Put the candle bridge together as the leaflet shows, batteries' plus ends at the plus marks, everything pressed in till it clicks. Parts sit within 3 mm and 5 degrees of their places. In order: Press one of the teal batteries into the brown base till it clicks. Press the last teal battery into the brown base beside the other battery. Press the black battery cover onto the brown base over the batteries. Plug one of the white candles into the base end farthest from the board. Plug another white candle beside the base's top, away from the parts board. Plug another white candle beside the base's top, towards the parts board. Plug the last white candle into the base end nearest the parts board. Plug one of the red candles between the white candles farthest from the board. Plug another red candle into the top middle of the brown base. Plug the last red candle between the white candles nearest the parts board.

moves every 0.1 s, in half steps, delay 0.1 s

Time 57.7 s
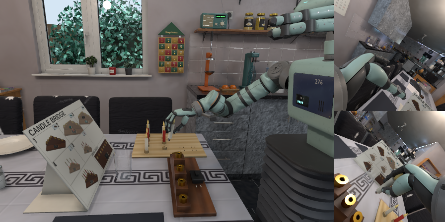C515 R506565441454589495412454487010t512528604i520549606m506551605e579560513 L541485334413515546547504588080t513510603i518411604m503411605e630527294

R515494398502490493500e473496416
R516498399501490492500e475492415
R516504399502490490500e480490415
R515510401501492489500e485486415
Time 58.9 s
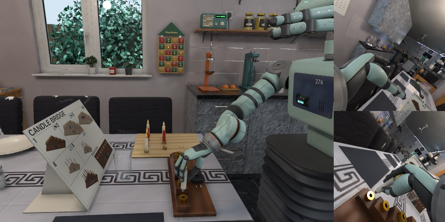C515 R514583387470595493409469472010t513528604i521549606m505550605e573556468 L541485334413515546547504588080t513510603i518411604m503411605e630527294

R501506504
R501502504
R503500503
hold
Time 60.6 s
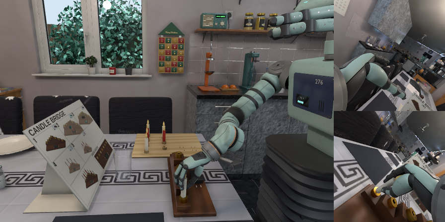C515 R514590387470595493409469472010t512527604i520549605m505550605e574558468 L541485334413515546548504588080t513510603i518411604m503411605e630527294

hold
R503498503t501506499i499497499m500498500
R503500503t501500500i500499500m500499500
R501502502t500499500i500501500m500501500
R500500503t500499500i500502500m500502500
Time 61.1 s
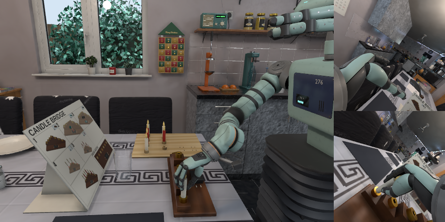C515 R514590387470595493409469472011t512527605i520549605m505550605e574558468 L541485334413515546548504588080t513510603i518411604m503411605e630527294

R500488503501500492500t500498500i500502500m500503500
R498472501503500485500t500497500i500503500m500503500
R497460500505500478500t500497500i500503500m500503500
R498456501505500475500i500504500
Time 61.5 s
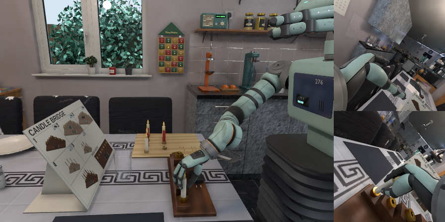C515 R514588388476597494407475471016t512524605i520552605m505553605e573557467 L541485334413515546548504588080t513510603i518411604m503411605e630527294

R498460501505500478500m500502500e479462481
R498468501505500483500e480462488
R501480502502500490500m501501500
hold
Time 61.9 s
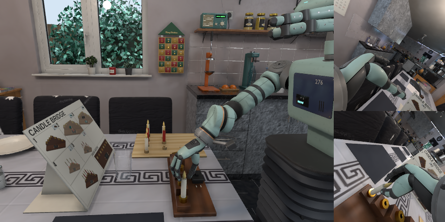C515 R513580387492600498405492471021t512523604i520556606m505556605e570550463 L541485334413515546548504588080t513510603i518411604m503411605e630527294

hold
R501496502t501503500i500496500m500497500
Rt501505500i500494500m500495500
Rt500505500i500494500m500494500
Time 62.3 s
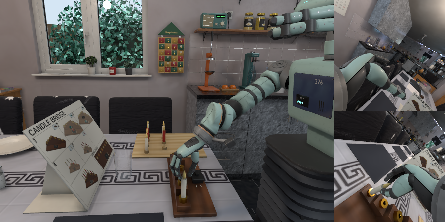C515 R513579387494600498405493471018t512524604i520554606m506555605e569549463 L541485334413515546548504588080t513510603i518411604m503411605e630527294

R503498503t500505500i500494500m500494500
Rt500504500i500494500m500494500
Rt500504500i500494500m500494500
Ri500494500m500494500
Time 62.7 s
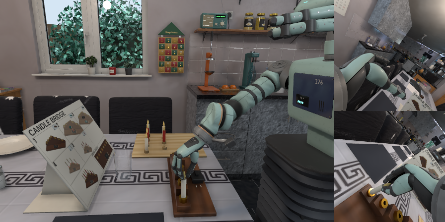C515 R513580387494600498405493471006t513529605i520547606m506548606e569549463 L541485334413515546548504588080t513510603i518411604m503411605e630527294

Rt500504499i499498499m500498499
Rt501509497i499497498m499497497
Rt501513495i499497497m499496496
Rt501511496i499496498
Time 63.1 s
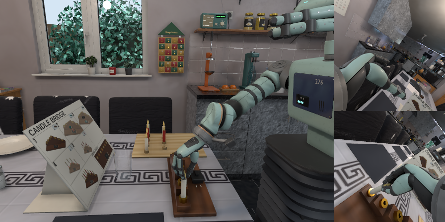C515 R513580387494600498405493471004t513530605i520545605m505547605e569549463 L541485334413515546548504588080t513510603i518411604m503411605e630527294

Ri499495499m500495498
Rt500506498i499496499
R501498502
R501502502t500507498
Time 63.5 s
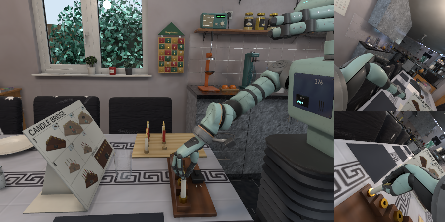C515 R513580387494600498405493471003t513531604i520545605m505547605e569549463 L541485334413515546548504588080t513510603i518411604m503411605e630527294

R503506503
R503512503
R501518502t500510497
R501522502t500511497i499496499
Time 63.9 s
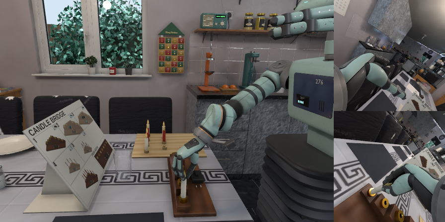C515 R513581387493600498405493471002t513530604i520544605m505546604e570549463 L541485334413515546548505588080t513510603i518411604m503411605e630527294

R500526503m500495499
R500532503t501511496
Ri499496498
R500532503500500497500
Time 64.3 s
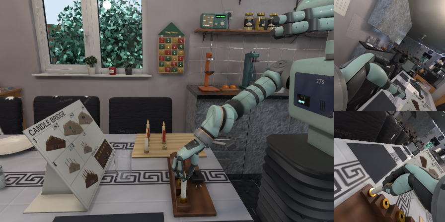C515 R513581387492600498405492471001t513531604i520543605m506546603e570549462 L542485335413515546548505588080t513510603i518411604m503411605e630527294

hold
hold
R501524504t500508498i499498499m499496500
R501516504t500503499i500499500m500499500
R501508504t500499500i500501500m501500500
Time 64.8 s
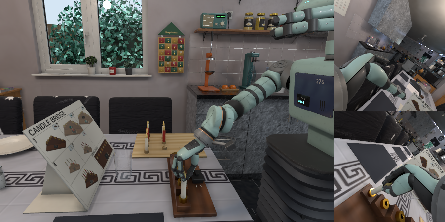C515 R513581387492600498405492470001t513530604i520543604m506546603e570549462 L542485334413515546548505588080t513510603i518411604m503411605e630527294

R501500504t500498500m500501500
R503492503t500498500i500502500m500502500
R503480503t500499500i500501500m500501500
R503458503t500497500i500504500m500503500
